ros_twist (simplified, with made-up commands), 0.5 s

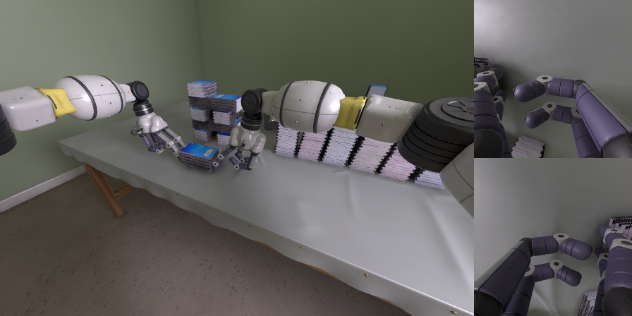R 805 63 2, 3 16 -99, 21 96 16, 57, tips 29 40 152, 29 123 233, -29 123 232, -29 34 156. L 894 487 5, -5 -21 -98, 20 96 -22, 64, tips 29 -40 152, 29 -130 228, -29 -130 228, -29 -34 156. Camera 182 10 473, 84 9 -53, 11 -99 0

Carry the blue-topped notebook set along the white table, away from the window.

right_twist: {linear: {x: 0.001, y: 0.002, z: -0.029}, angular: {x: -0.01, y: 0.00, z: 0.00}}
right_gripper: {position: 0.072}
right_thumb: {thumb_x: 0.000, thumb_y: 0.000, thumb_z: 0.000}
right_index: {index_x: 0.000, index_y: -0.005, index_z: 0.003}
right_middle: {middle_x: 0.000, middle_y: -0.005, middle_z: 0.003}
right_ring: {ring_x: 0.000, ring_y: 0.000, ring_z: 0.000}
left_twist: {linear: {x: 0.001, y: 0.009, z: -0.030}, angular: {x: 0.02, y: 0.00, z: -0.02}}
left_gripper: {position: 0.078}
left_thumb: {thumb_x: 0.000, thumb_y: 0.000, thumb_z: 0.000}
left_index: {index_x: 0.000, index_y: 0.000, index_z: 0.000}
left_middle: {middle_x: 0.000, middle_y: 0.000, middle_z: 0.000}
left_ring: {ring_x: 0.000, ring_y: 0.000, ring_z: 0.000}
